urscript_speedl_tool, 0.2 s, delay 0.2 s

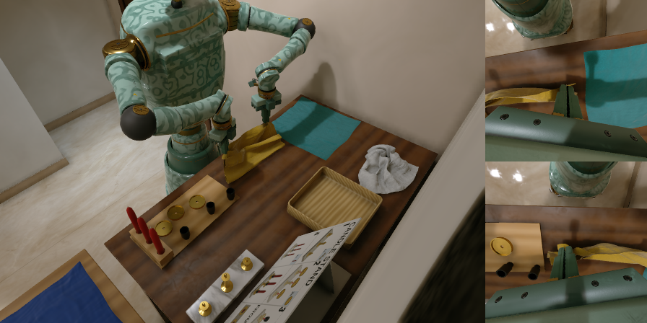R -84 785 821, 1 100 1, 46 -1 89, 1. L 78 786 1000, 1 100 -1, 90 0 44, 2. Base. Camera 897, -2 72 69, 100 2 0

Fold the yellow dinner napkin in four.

speedl(in_tool([-0.034, -0.016, -0.178, 0.00, -0.01, -0.04]), a=5) # right
rq_move(247) # right
speedl(in_tool([-0.047, 0.012, -0.177, 0.00, -0.02, -0.12]), a=5) # left
rq_move(252) # left
set_base([0.000, 0.000, 0.00])
